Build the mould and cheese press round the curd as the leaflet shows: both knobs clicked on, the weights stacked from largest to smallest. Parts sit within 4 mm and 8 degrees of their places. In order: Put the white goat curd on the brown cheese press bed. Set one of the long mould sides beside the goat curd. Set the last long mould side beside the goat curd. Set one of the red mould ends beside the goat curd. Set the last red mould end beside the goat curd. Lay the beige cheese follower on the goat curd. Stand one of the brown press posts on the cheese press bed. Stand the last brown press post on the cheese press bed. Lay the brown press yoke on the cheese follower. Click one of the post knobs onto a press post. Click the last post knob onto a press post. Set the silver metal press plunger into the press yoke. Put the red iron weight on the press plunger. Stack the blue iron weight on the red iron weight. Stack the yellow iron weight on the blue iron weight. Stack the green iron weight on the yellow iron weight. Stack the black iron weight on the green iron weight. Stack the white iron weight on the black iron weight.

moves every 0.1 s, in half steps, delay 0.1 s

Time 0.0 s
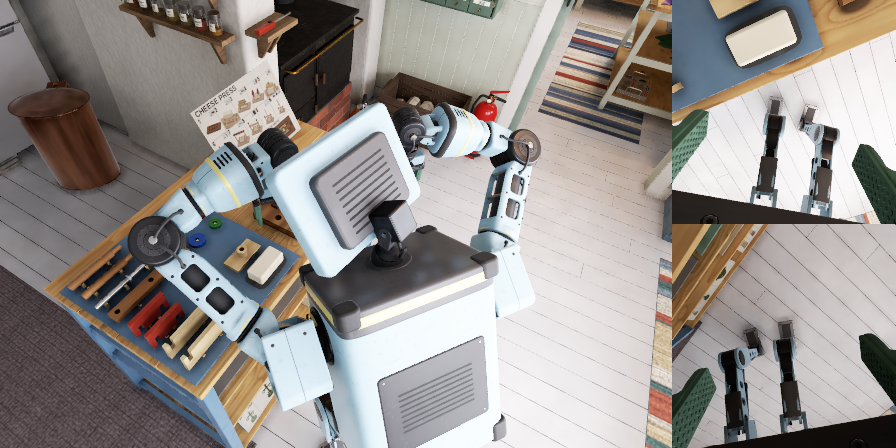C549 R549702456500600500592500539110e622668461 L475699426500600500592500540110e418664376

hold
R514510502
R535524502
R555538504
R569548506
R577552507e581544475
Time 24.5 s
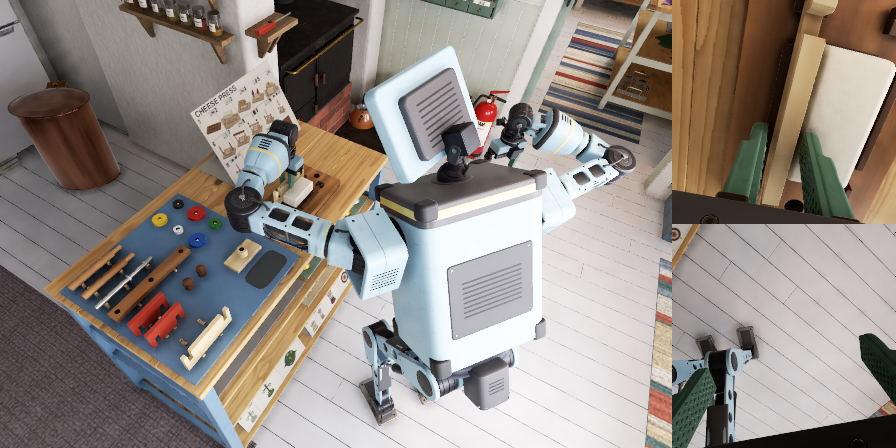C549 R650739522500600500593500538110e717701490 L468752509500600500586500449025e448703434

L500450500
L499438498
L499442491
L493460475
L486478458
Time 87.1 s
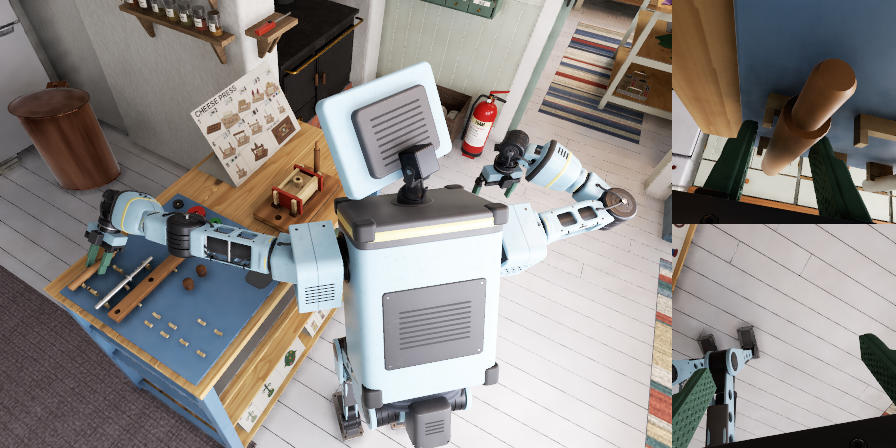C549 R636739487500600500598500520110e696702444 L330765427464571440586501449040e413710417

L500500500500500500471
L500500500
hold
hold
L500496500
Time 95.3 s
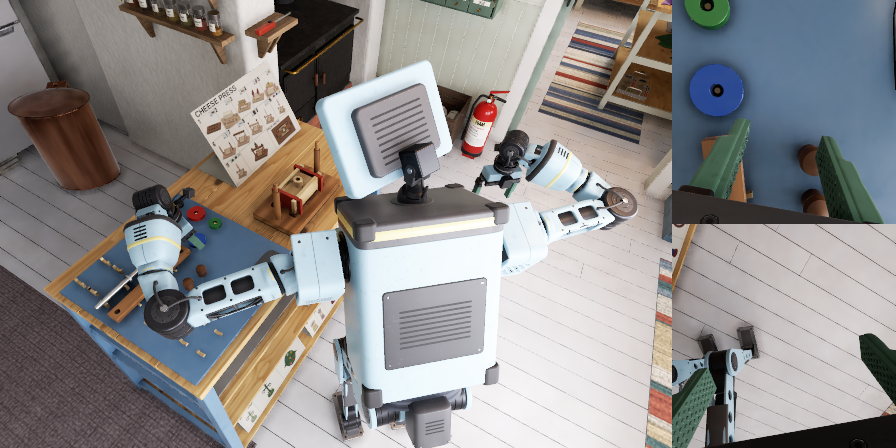C549 R636739487500600500598500520110e697701443 L401748438524596514571493430054e418712359

L412516431485478523500e511506478
L421514438485480521500
L428512447487482517503
L443512455490486514500
L458514466492488512500
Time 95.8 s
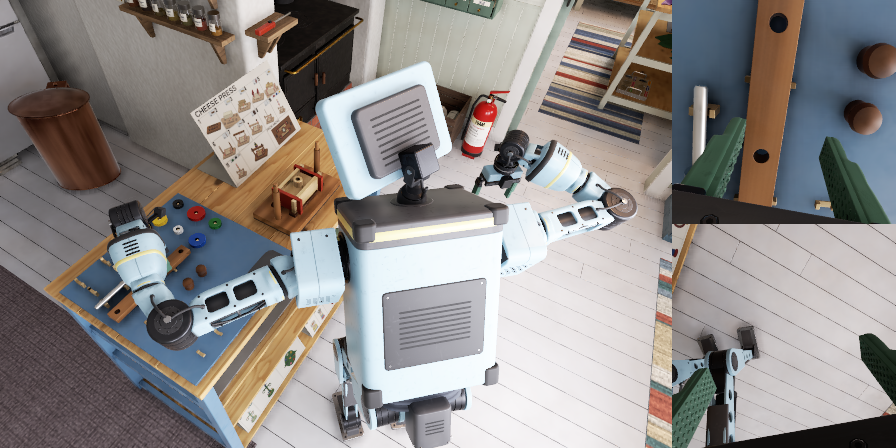C549 R636739487500600500598500520110e696701444 L380752421505600504584498445057e420712355

L475518480
L486520491497498503500
hold
L499504502
L502500501
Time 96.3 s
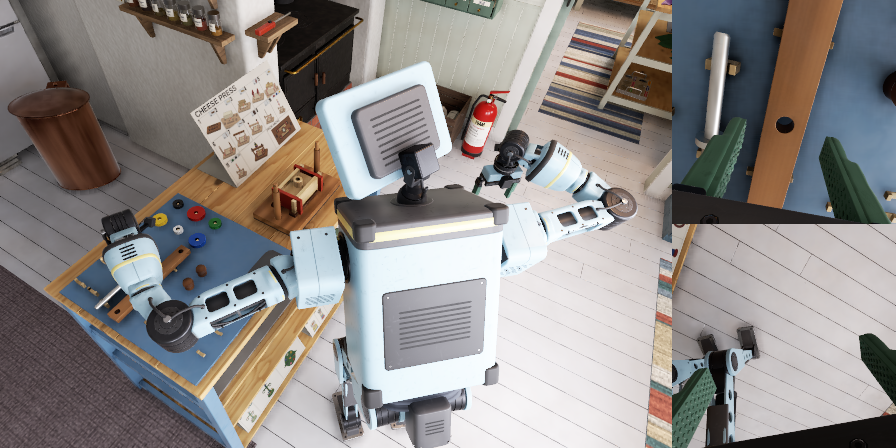C549 R636739487500600500598500520110e696701444 L375756417500600500586500449057e420712354

hold
hold
hold
L500522500499498502500e503510497
L500544500e503512497
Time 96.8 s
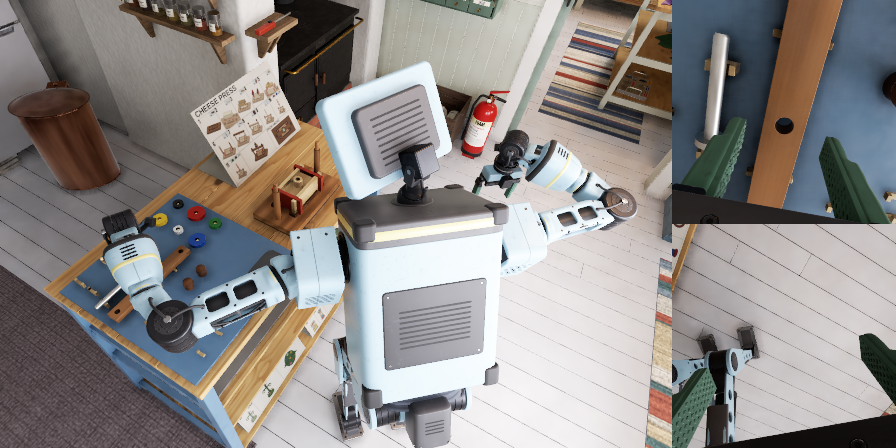C549 R636739487500600500598500520110e696702444 L375758417500600500586500449057e420712354

L498548499
L498540499
L500524500
L502510501
L500504500
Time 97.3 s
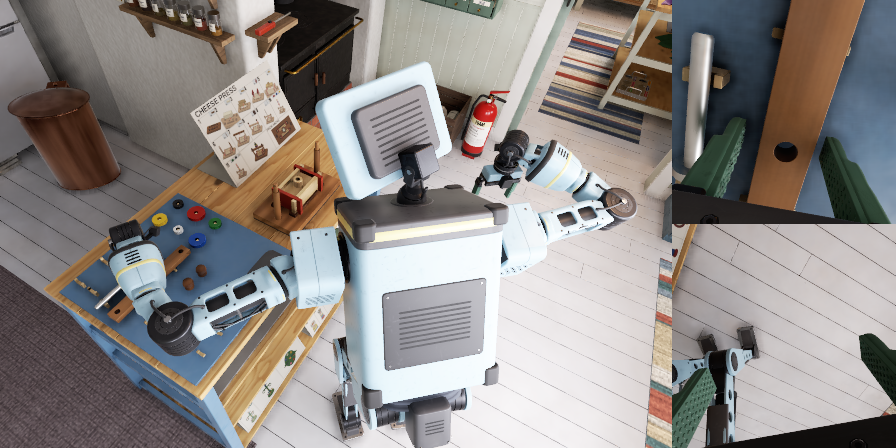C549 R636739487500600500598500520110e696702444 L375766417499600500586501450057e421713354

hold
hold
L500500500500500500468
hold
hold
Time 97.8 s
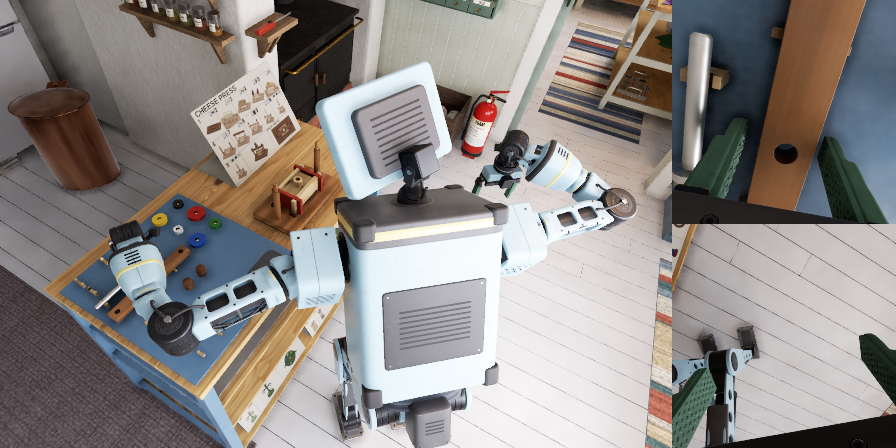C549 R636739487500600500598500520110e696702444 L375767417499600500586501450040e421713354

hold
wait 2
L500496500
L502474501
L503448503
L508424507e495500509
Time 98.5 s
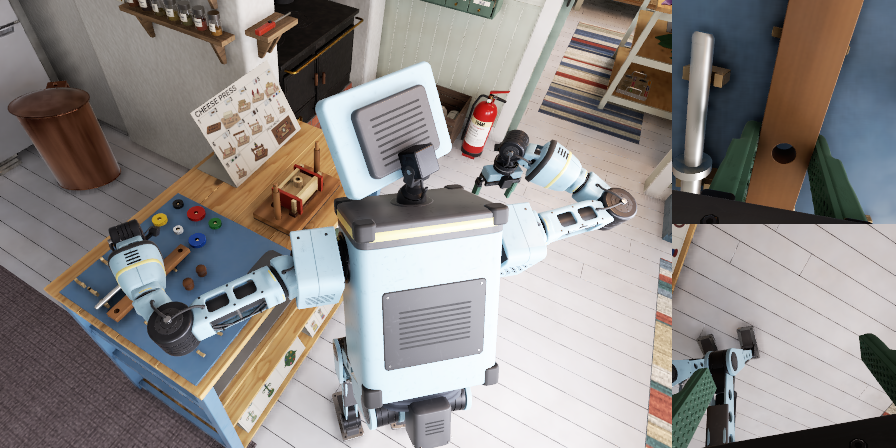C549 R636739487500600500598500520110e696702444 L375763417499600500586501450036e421712354

L515408513e492490512
L528406525e488464513
Re502500501 L545414539e488452519
L560428552e489456524
L569444561e487462529
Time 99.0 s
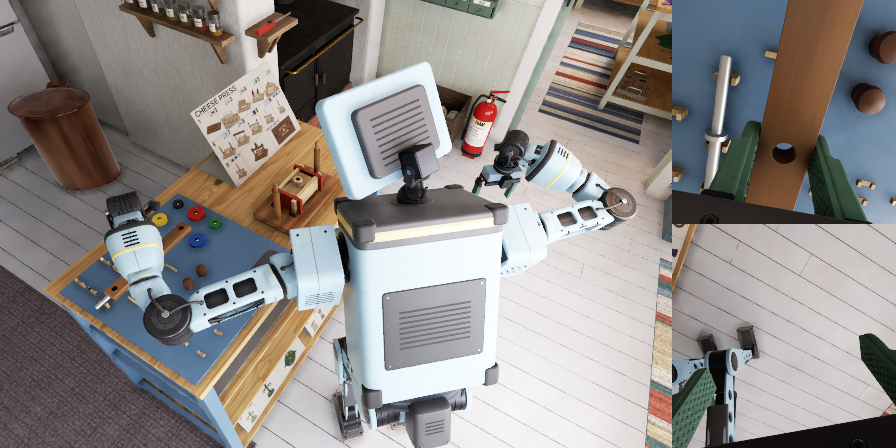C549 R636739487500600500598500520110e696702444 L383740424499600500586501450036e418704358

L574462566e484474537
L577474570500500500500
L581480571
L581482571
L579480570
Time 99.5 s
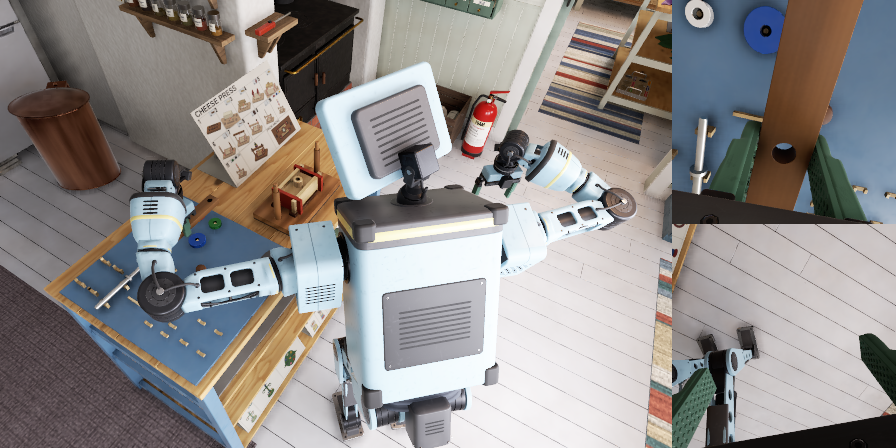C549 R636739487500600500598500520110e696702444 L404731443499600500586501450036e413701371

L579480570
L579480570
L581480571
Re501500498 L581480571e497494593
L579480570
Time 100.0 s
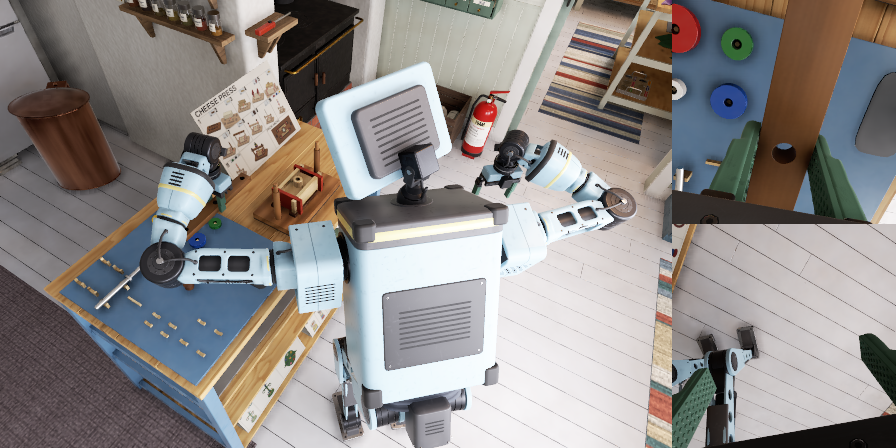C549 R636739487500600500598500520110e696702444 L427726462499600499586500450036e410701395

L579480570
Re501500498 L581482571501500498500e516484597
Re502500499 L581480571e523466589
L581480571e529450582
L581480571e535446578
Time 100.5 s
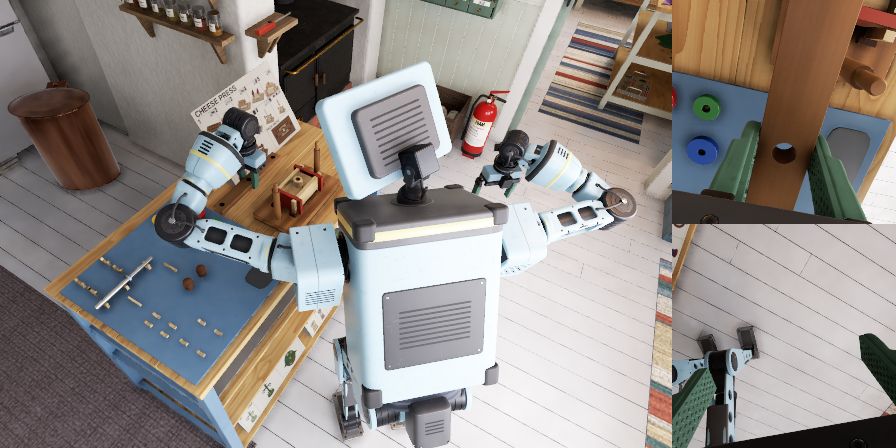C549 R636739487500600500598500520110e696702444 L448720481500600499586500450036e414693421

L581480571e543446578
L579480570e547458577
L576480567e551464572
L566486558e550472563
L556496549
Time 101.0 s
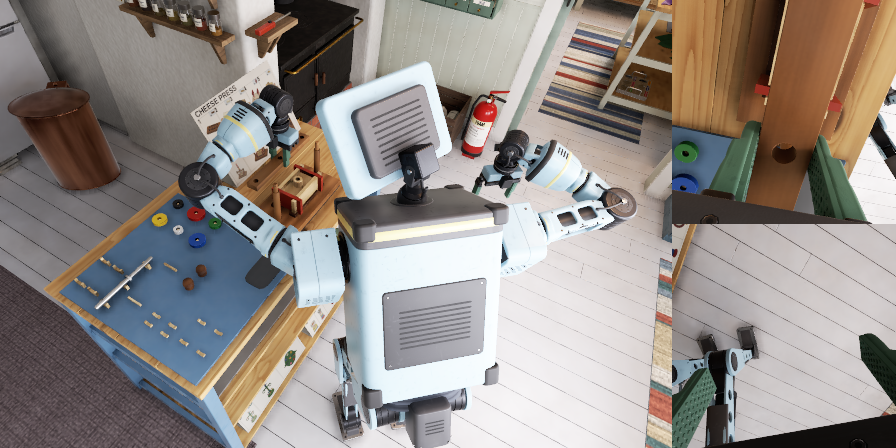C549 R636739487500600500598500520110e696702444 L470715500499600499587500450036e428682441

L541514536
L526530525
L513532512
L505526504
L500514500
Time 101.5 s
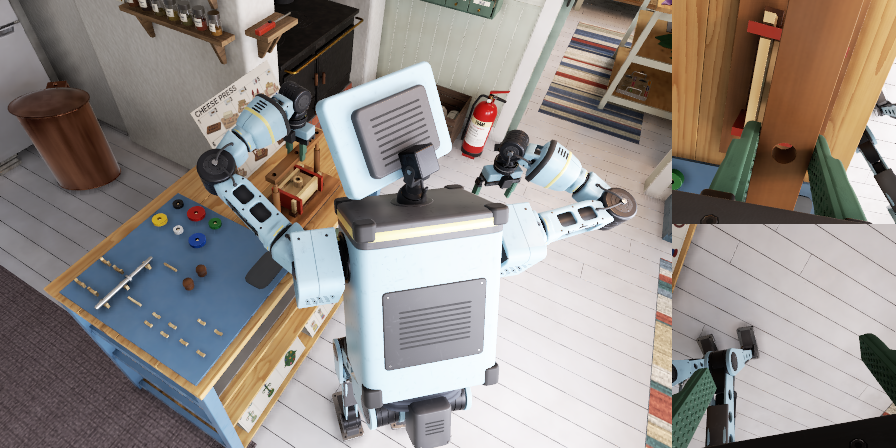C549 R636739487500600500598500520110e696702444 L478721507499600500586500450036e432684448

L500504500
hold
hold
L501506498
L502514499502502501500
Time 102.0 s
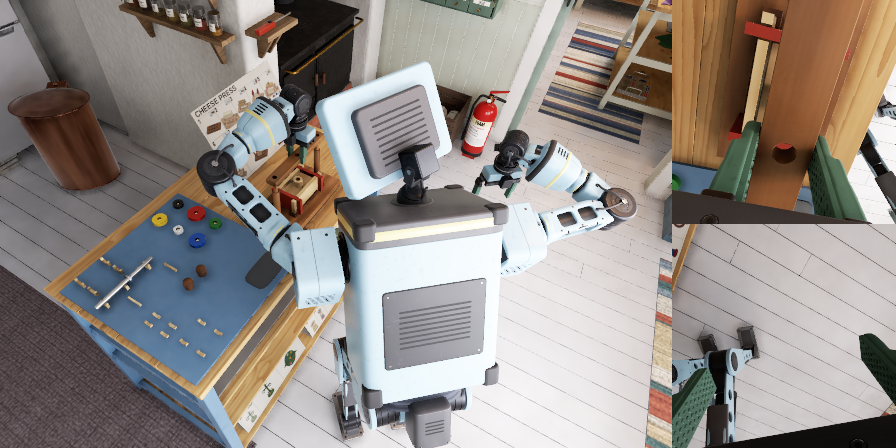C549 R636739487500600500598500520110e696702444 L478722507500600500586500450036e431685448

L502518501
L500516500
L500510500
hold
hold
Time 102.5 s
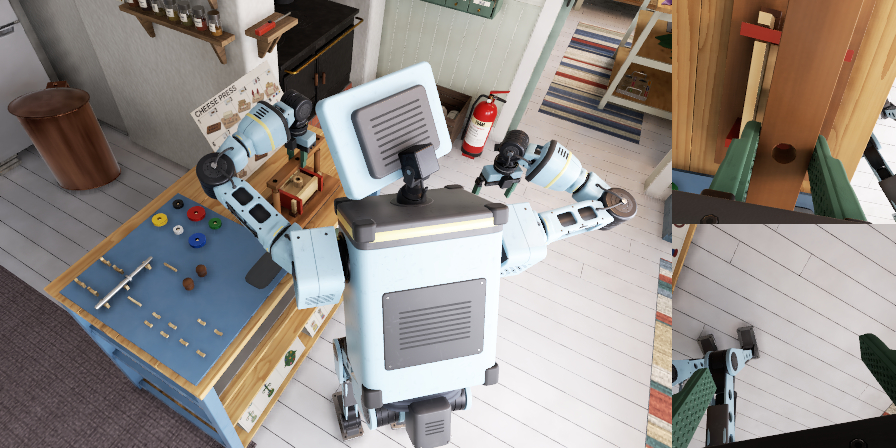C549 R636739487500600500598500520110e696702444 L478726507499600501586501449036e431686448

hold
L500512500
L500524500
L498530499
L498524499e497502497
L501514498e497502497
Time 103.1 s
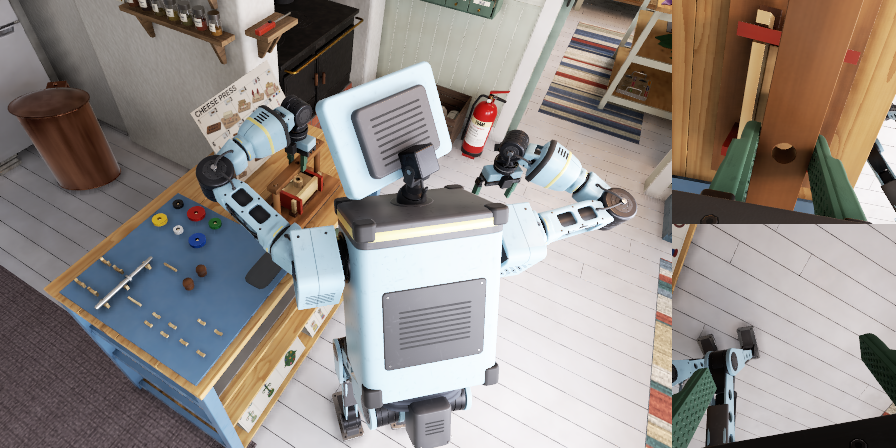C549 R636739487500600500598500520110e696702444 L478732507499600500586501449036e430688447

hold
L500500500
hold
L500500500500500500514
hold
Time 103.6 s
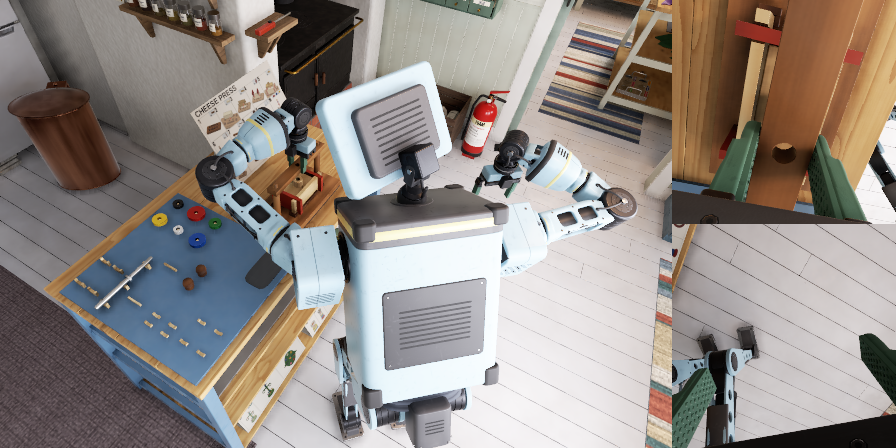C549 R636739487500600500598500520110e696701444 L478732507499600501586501449036e430689447

hold
hold
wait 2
L500476500
L500450500
L499432498
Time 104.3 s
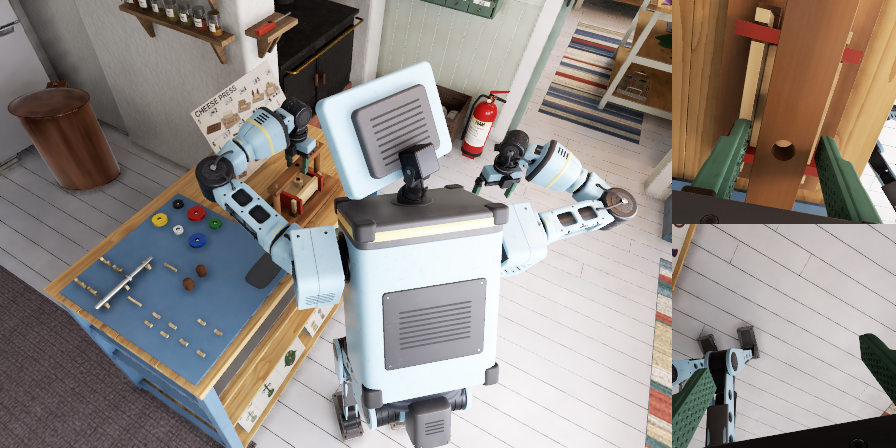C549 R636739487500600500598500520110e696701444 L478728507499600501586501449050e431687447

L494428492e505462491
L480438477503500497500e487472473
L466456462507502496500
L453484448508504494500
L449506441509504492500
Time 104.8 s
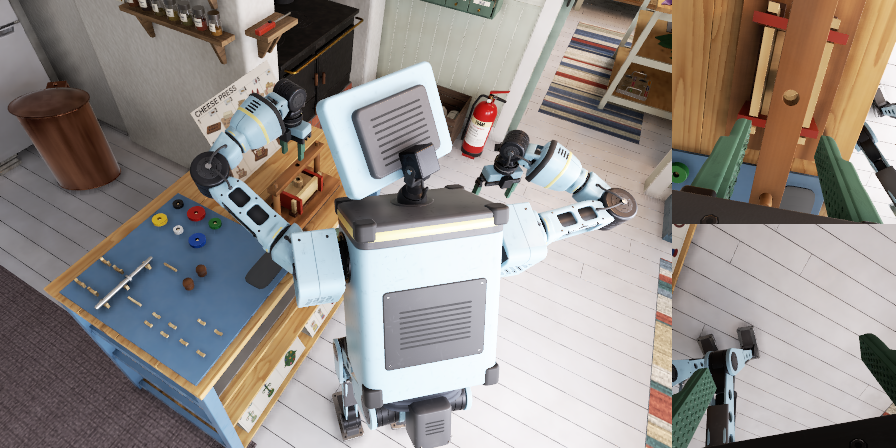C549 R636739487500600500598500520110e696702444 L473713501502600504585501448050e425683438

L443518434509504492500
L438522429511504493500
L437524426511504491500
L437524426509506490500
L434522428509506492500
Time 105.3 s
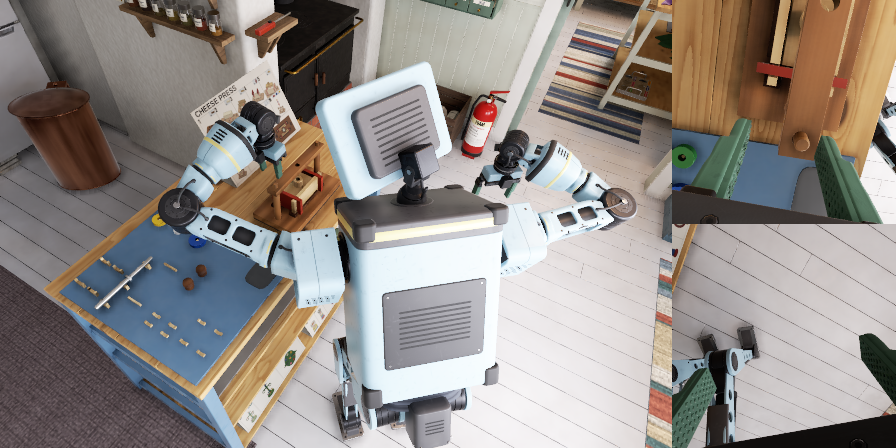C549 R636739487500600500598500520110e696702444 L457718482510598514583499445050e412693410

L437522426511504493500
L437522426511504491500
L437522426511504491500
L436522428511504493500
Re501500498 L436522428511506493500e524536392
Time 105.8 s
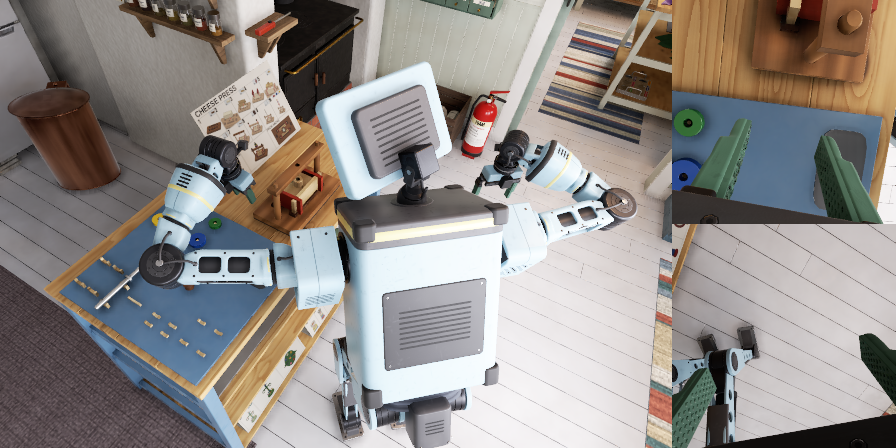C549 R636739487500600500598500520110e696702444 L439724462519595524581499441050e412703376

L437522426511506493500e531538399
L437522426511504491500e537538407
L437524426509504490500e539534422
L438526429509504492500
L443538434508504494500
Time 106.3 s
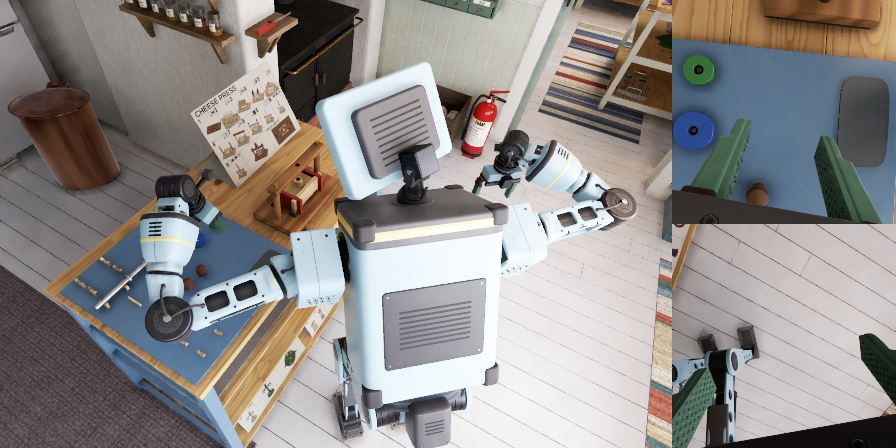C549 R636739487500600500598500520110e697701444 L421730442528590533578499437050e422713352

L449552441508504494500
L462560455507504496500
L473564471505502497500e522520475
L486560483e515518486
L494548492e512514489
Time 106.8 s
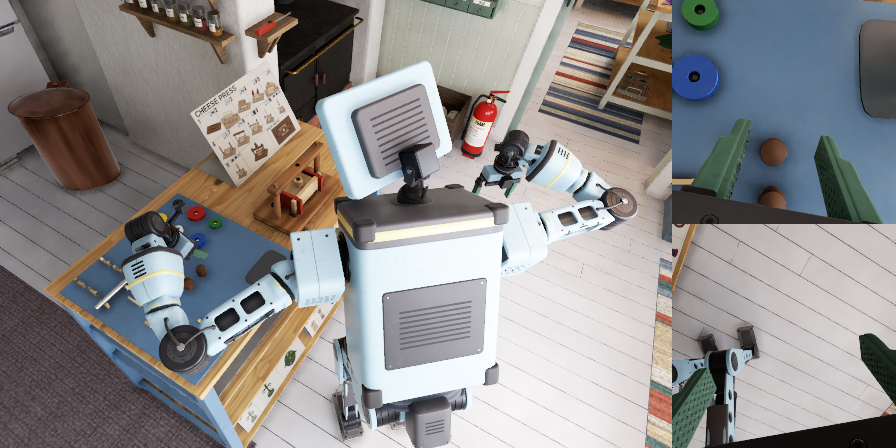C549 R636739487500600500598500520110e696702444 L411746429533586538576500435050e429718342

L497536497
L498526499500500500500
L500514500
hold
hold
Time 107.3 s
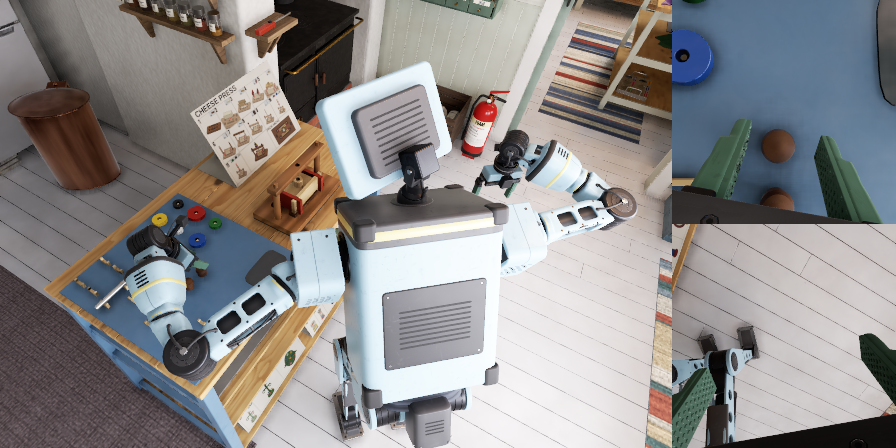C549 R636739487500600500598500520110e696701444 L410753429533586538576500435050e430719341

L500526500500498500500
L500550500
L500556500
L500548500e505512497
L498530499
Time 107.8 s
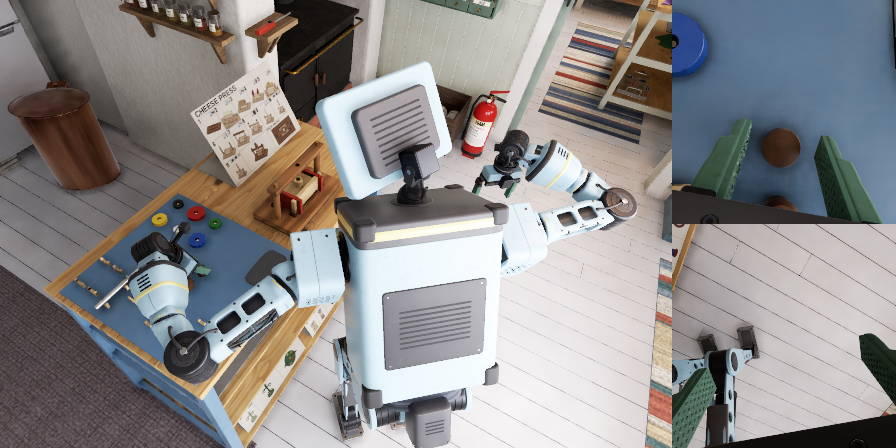C549 R636739487500600500598500520110e696702444 L410763429533586538576500436050e431721341

L498512499
L500504500
hold
hold
L500500500500500500471
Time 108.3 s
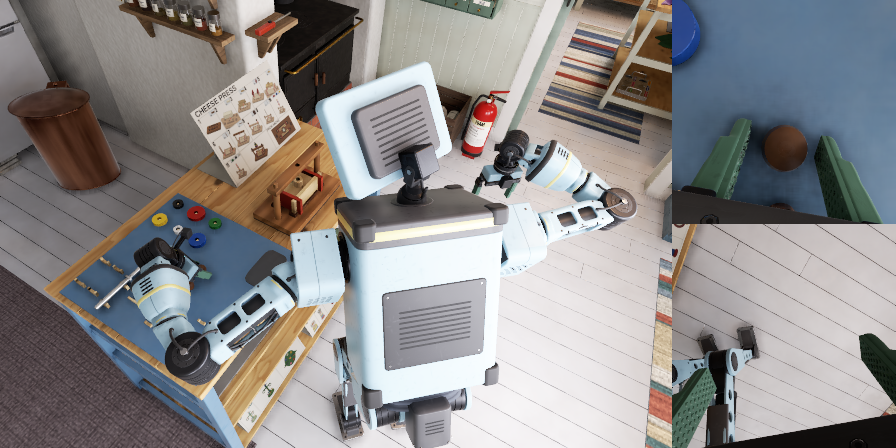C549 R636739487500600500598500520110e696702444 L410766429532586538576500436050e432721341

hold
hold
hold
L500496500
L500476500
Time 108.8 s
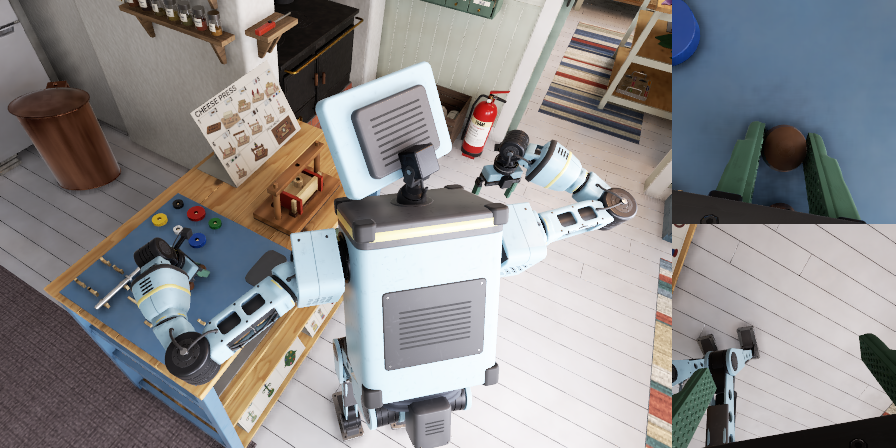C549 R636739487500600500598500520110e696702444 L410766429532586538576500436030e432721341

L501452502
L505428506e492488506
L508412509e488490511
L514404517e482490519
L521404527e475484526
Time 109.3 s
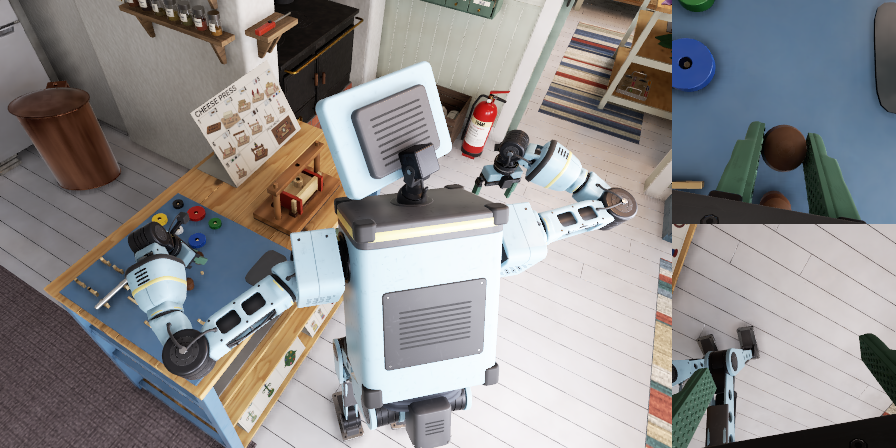C549 R636739487500600500598500520110e696702444 L412746431532586539577500436030e429718343

L531412541e467478538
L541420552e466480544
L548434561
L554446569
L559462574
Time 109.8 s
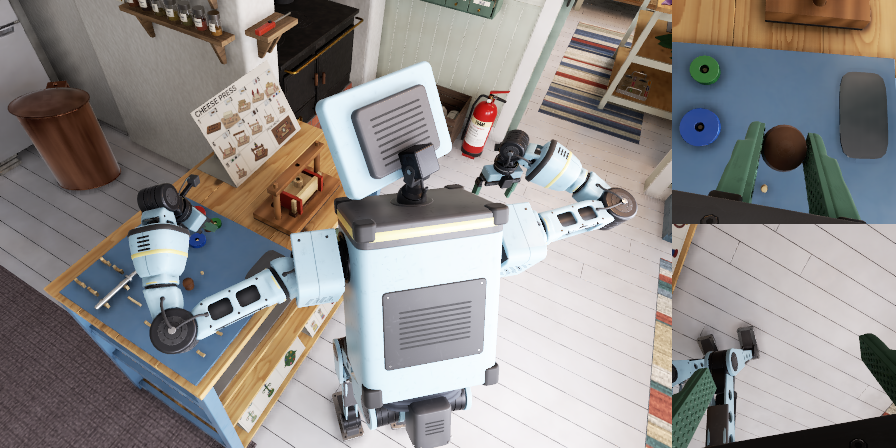C549 R636739487500600500598500520110e696702444 L423725445532587538576500435030e419712356

L562470578
L563480580
L563486580
L565490581
L565490583
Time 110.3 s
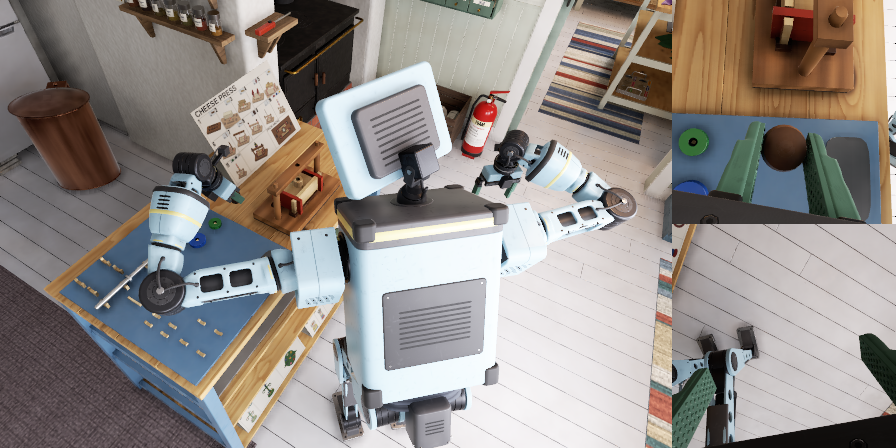C549 R636739487500600500598500520110e696702444 L441720467533587538576500435030e412703376

L563490582
L563488580
L565488581e501470592
L565490581
L563488582
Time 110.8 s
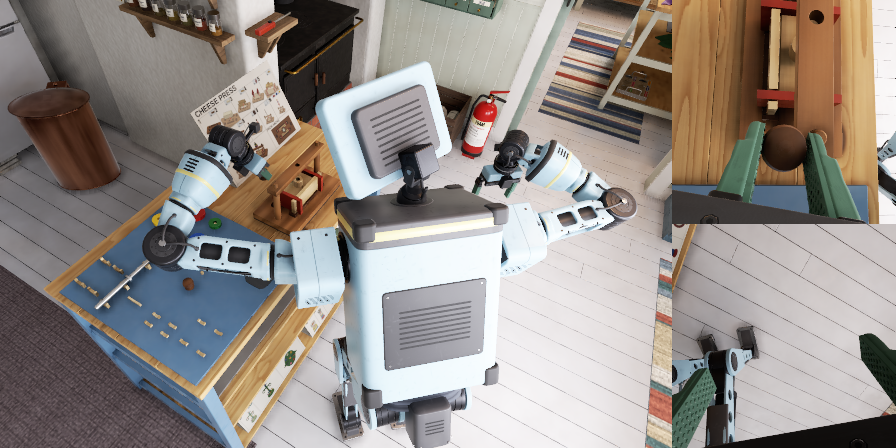C549 R636739487500600500598500520110e696702444 L458717489533587538576500435030e410695402

L565490581
L563490580
L563490580e533470590
L563488580
L565488581
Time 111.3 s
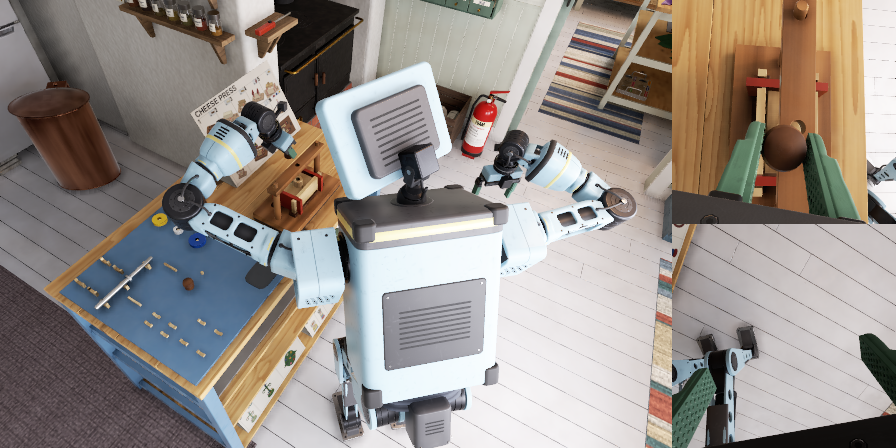C549 R636739487500600500598500520110e696702444 L476714512533587538576500435030e418688428

L563490580502500501500
L560490577
L553494566
L542500555e542488548
L529516540
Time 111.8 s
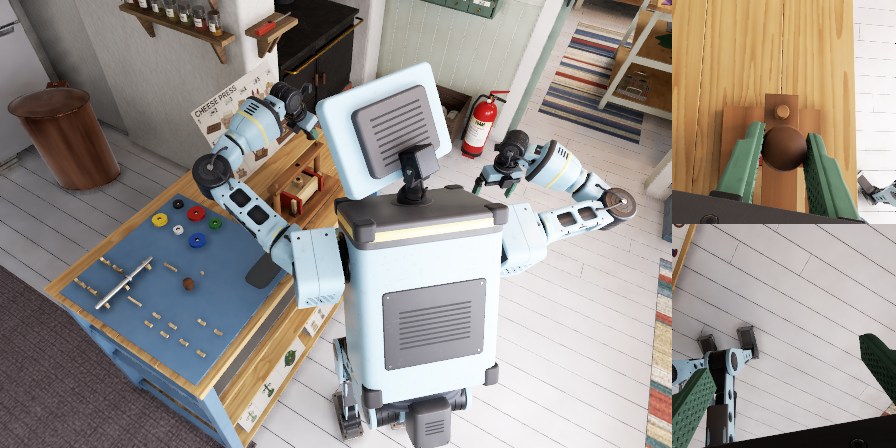C549 R636739487500600500598500520110e696702444 L492713531532587538576500435030e431684448

L521528527
L510530514
L503522505
L500512500
hold
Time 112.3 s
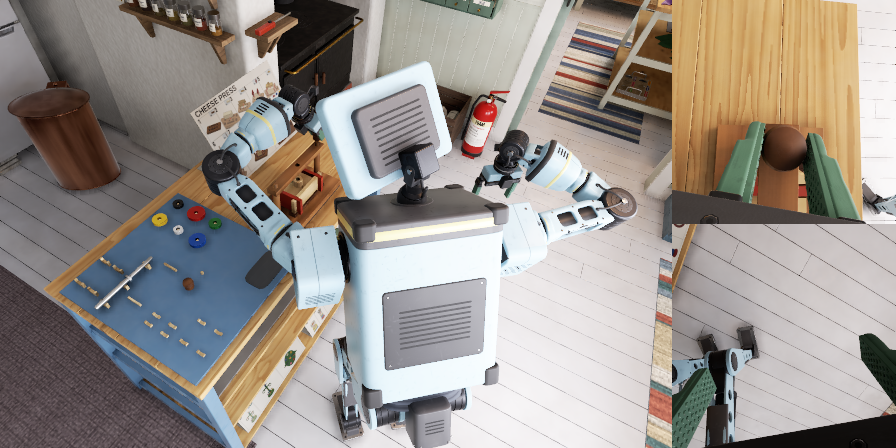C549 R636739487500600500598500520110e696701444 L494719535532587538576500435030e434687451

L500500500
hold
L500502500
L500512500
L500522500
L500528500
L500528500
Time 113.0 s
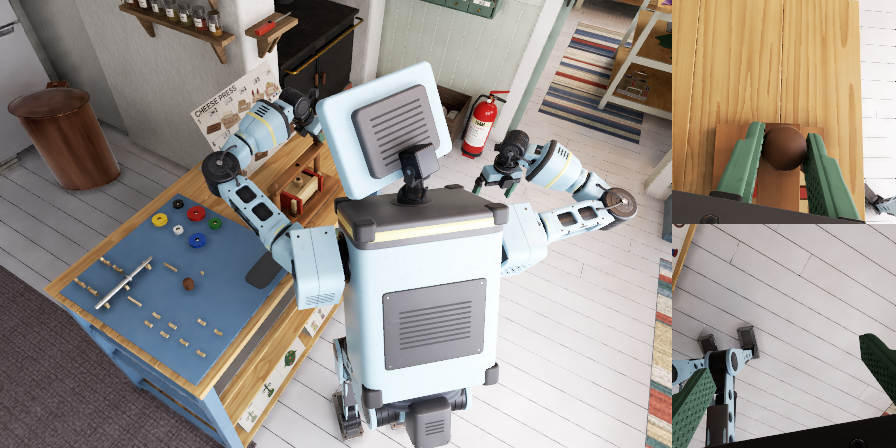C549 R636739487500600500598500520110e696701444 L495722535532586538576500435030e433689451

L502524501
L503520503
L501524502
L501528502
hold
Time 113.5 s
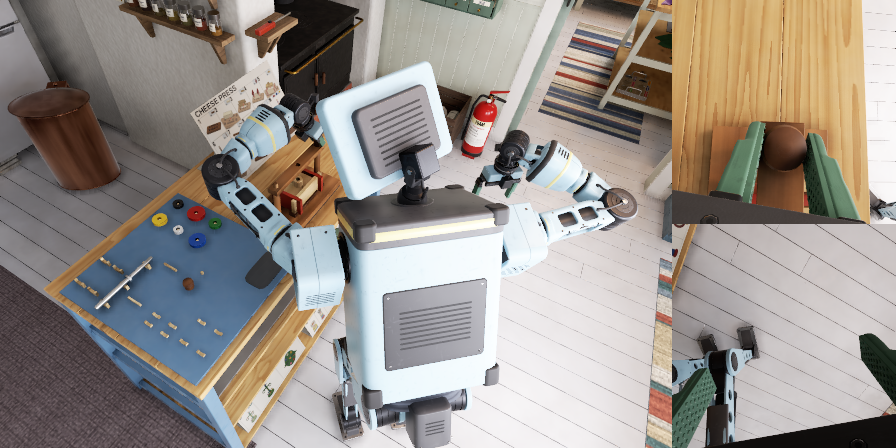C549 R636739487500600500598500520110e696701444 L495725535533586540576501435030e433690451

hold
L496518499e502494501
L494510498
L496500499
L496492499
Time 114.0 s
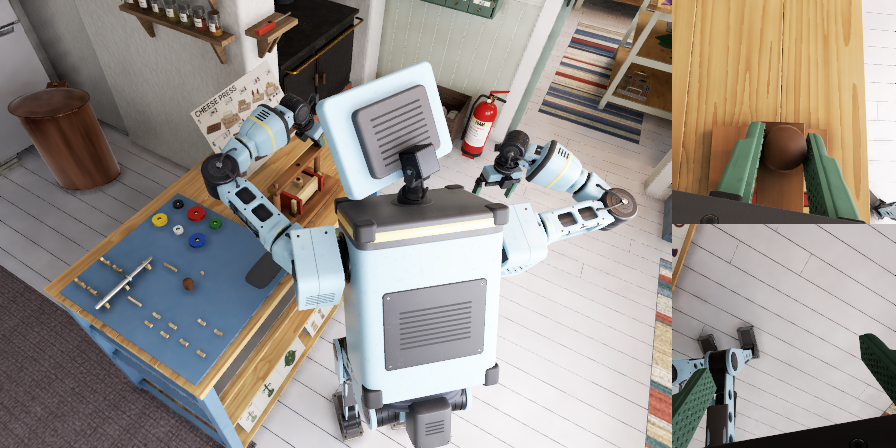C549 R636739487500600500598500520110e697702444 L495725535533586539576500435030e433689450

L498490499
hold
hold
hold
L500502500
L500506500500502500514
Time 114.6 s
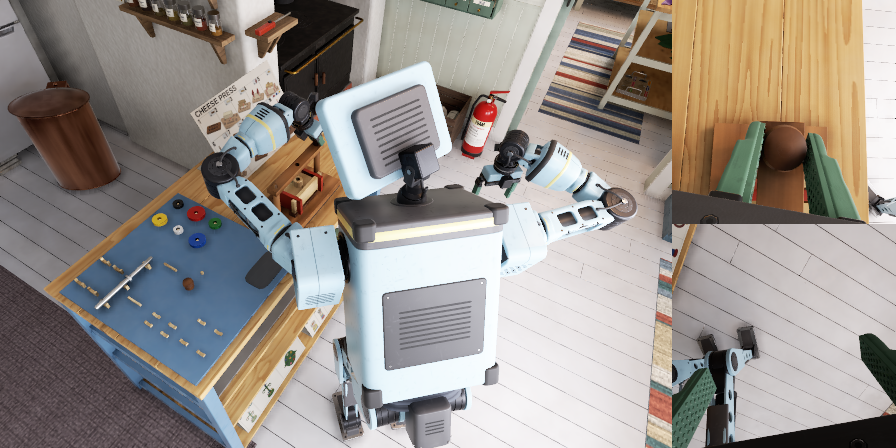C549 R636739487500600500598500520110e696702444 L494724535532586538576500435030e433689450

L500506500
hold
hold
hold
hold
L493478489
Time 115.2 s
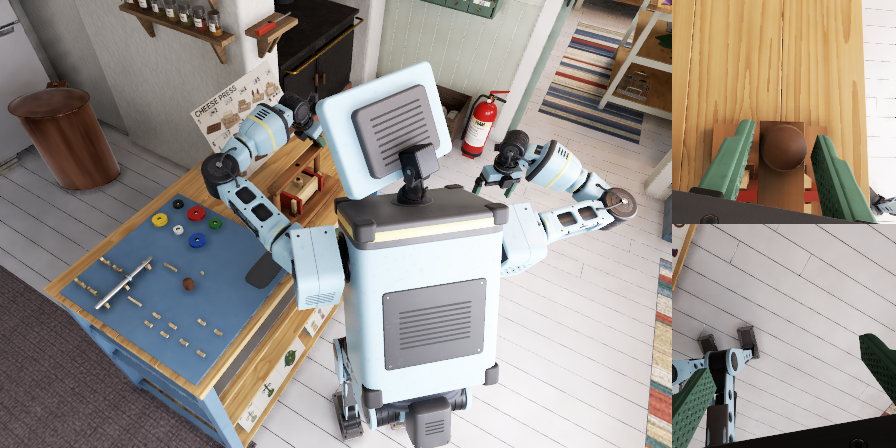C549 R636739487500600500598500520110e696702444 L494725535533586538576500435044e433689450

L483454480
L480440477
L482444478
L482460478498496501500
L479484473496494501500
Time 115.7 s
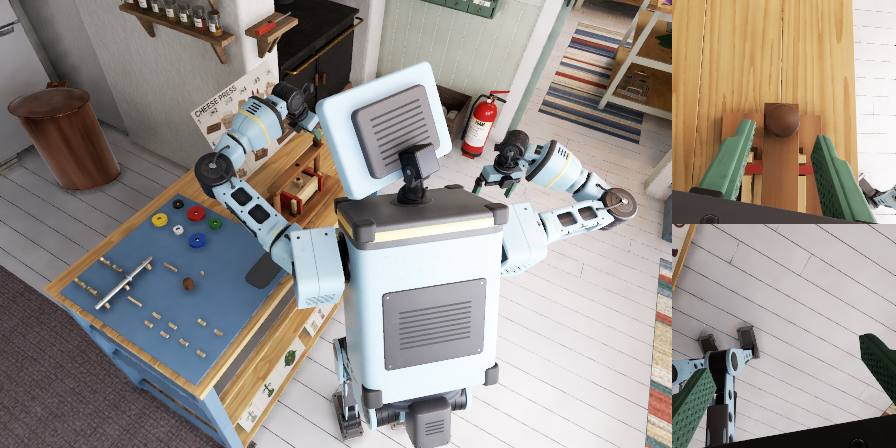C549 R636739487500600500598500520110e696702444 L490712529532587538576500436044e430685446

L470500462496492501500e475494465
L458508447493488502500e467496452
L446510431491484503500
L437514420489480503500
L432516414487478502500
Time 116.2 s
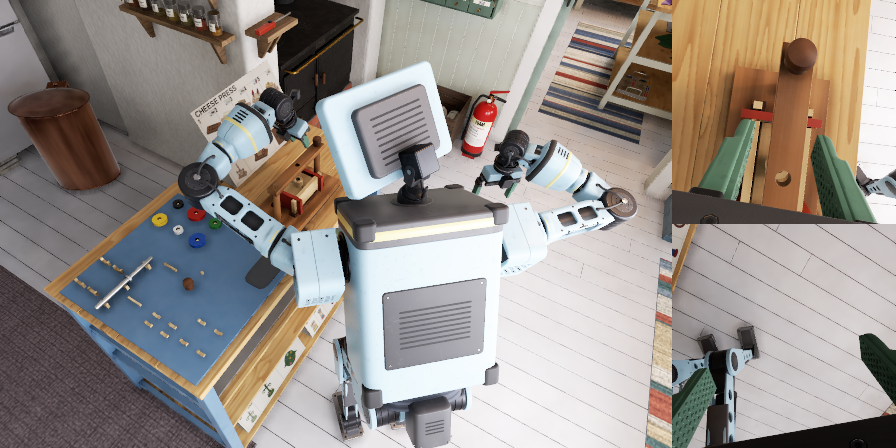C549 R636739487500600500598500520110e697701444 L477713513526590536584497446044e421685432

L432514414487480502503
L432514414487480502500
L433516412487480502500
L431516412487480502500e476516413
L431514412487480502500
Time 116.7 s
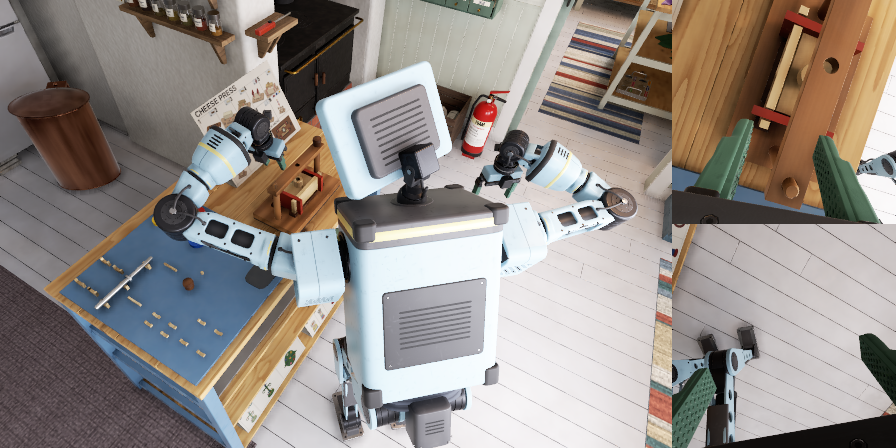C549 R636739487500600500598500520110e696702444 L459717489517594530593494464047e412691409

L433514412486480504500
L432514414486480504500
L432514414487480502500
L433514412489478503500
L433514412488480505500
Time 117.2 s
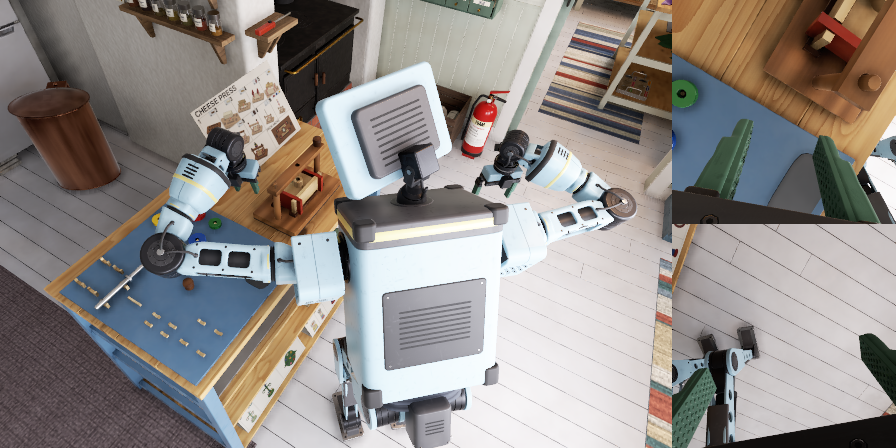C549 R636739487500600500598500520110e696702444 L440721466510597522598493484047e410699387

L433516412486480504500
L433516412487480502500
L433514412487480502503
L431514412487478502500e522516429
L433516412486478504500e525502426
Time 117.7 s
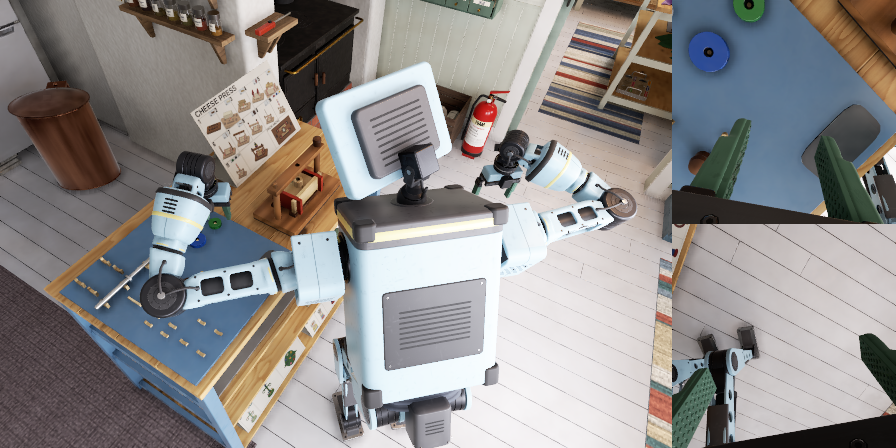C549 R636739487500600500598500520110e697701444 L422725442505599512600495504050e414708366

Re500500500 L434522415486480504500e532486422
L435530417489482503500e538476424
L441544426491484503500e541466427
L451560435491484503500e543454436
L466570454493488502500
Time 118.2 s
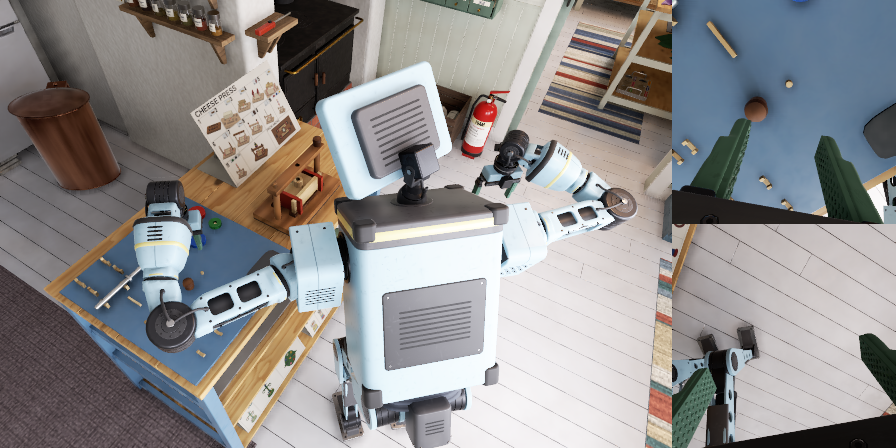C549 R636739487500600500598500520110e696702444 L406736420501600503598498521050e425700346

L478572470495494503500
L486566483498496501500
L492556491
L497540497
L500526500
